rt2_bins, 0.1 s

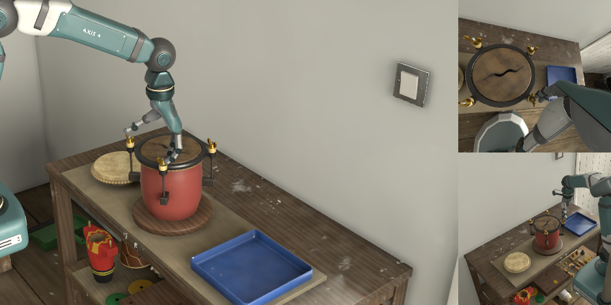R 461 -83 285, -45 40 -80, 60 -53 -60, 96, tips 15 -12 123, 24 106 124, 6 106 125. Base. Camera -290 -1314 1029, 56 68 -47, 78 -62 2

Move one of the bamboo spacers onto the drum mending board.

0 128 124 128 128 128 166 0 128 128 128 128 128 128 128 128 128 128 128 128
